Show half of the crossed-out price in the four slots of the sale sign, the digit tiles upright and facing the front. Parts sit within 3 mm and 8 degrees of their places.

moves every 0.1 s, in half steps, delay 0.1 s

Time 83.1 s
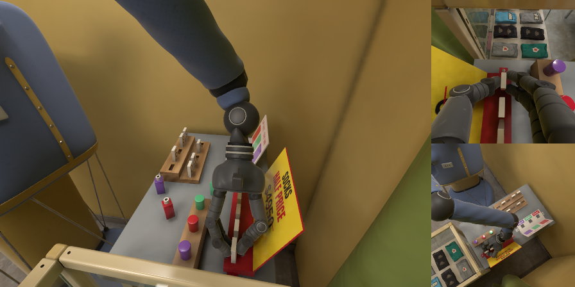C533 R507595304492582443402505520007t500485676i515514679m485515678e453450301

R499498501t500493499i500508499m500507499
Rt500488500i500510500m500510500
Rt500491501m500508500
Rt500494501
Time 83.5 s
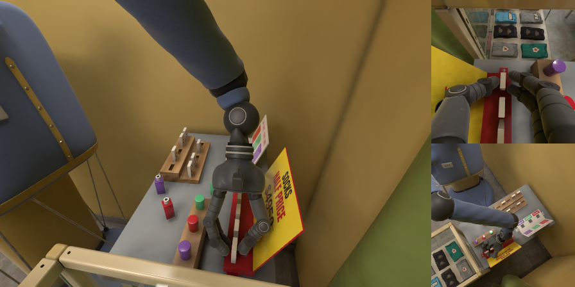C533 R507595304492582443402505520019t500479675i515521678m485521678e453450301

Rt500495501
hold
Rt500496501
R501490501
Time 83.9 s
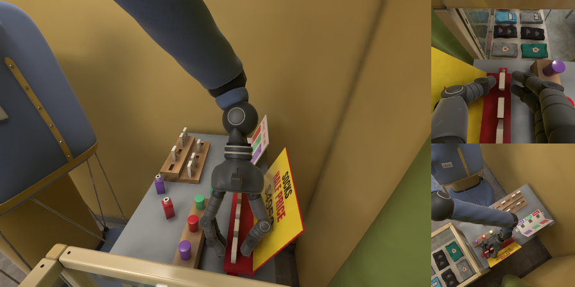C533 R506595304493582443402505519029t500474676i515526678m485525678e452450301

R501474501t500496501
R500456503
R498444504t500500499e483468508
R493438507t500502499e478464512
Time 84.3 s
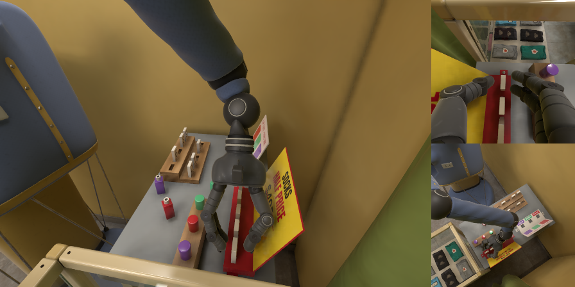C533 R507587304493582443402505519033t500470677i515526678m485525678e449445301

R488434514
R479432522
R469430531t500501500e470454517
R462430538e457438548
